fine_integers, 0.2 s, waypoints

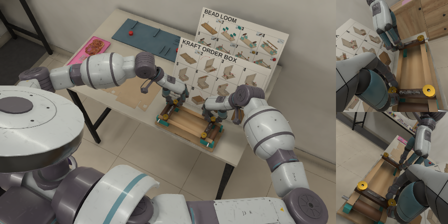R 635 -204 900, 0 0 -100, 4 100 0, 13, tips 18 41 153, 35 74 154, 9 76 154. L 643 -10 900, 0 0 -100, -43 90 0, 14, tips 24 -41 153, 34 -76 155, 9 -75 154. Base. Camera -41 -398 2068, 45 28 -85, 47 -88 -5
63530,-20358,89998,702,31383,-51,1335,1817,4133,15254,3454,7419,15428,852,7598,15367,64256,-952,89988,-6929,30625,36,1371,2405,-4110,15289,3400,-7554,15476,880,-7487,15381,0,0,0

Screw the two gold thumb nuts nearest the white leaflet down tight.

63430,-20243,89998,4251,31108,82,15,2400,6663,14317,3200,6269,15038,862,6603,14876,64255,-969,90088,-3419,31229,-100,0,2425,-6648,14363,3170,-6270,15057,798,-6398,14928,5,-4,-1
